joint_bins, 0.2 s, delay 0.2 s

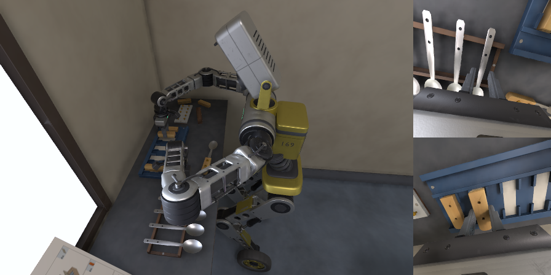R joints 90 19 -94 75 -89 86 -130, 514 -69 62, 0 0 -100, -12 99 0, 29. L joints 114 59 -124 131 -90 72 76, 326 221 49, 0 0 -100, 12 -99 0, 28. Torso joints 317. Base. Camera 68 722 792, 20 -72 -66, -97 -24 -3

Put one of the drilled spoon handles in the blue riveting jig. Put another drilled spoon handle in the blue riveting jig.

125 127 127 126 126 126 127 0 127 128 128 128 127 128 128 64 128 128 128 128
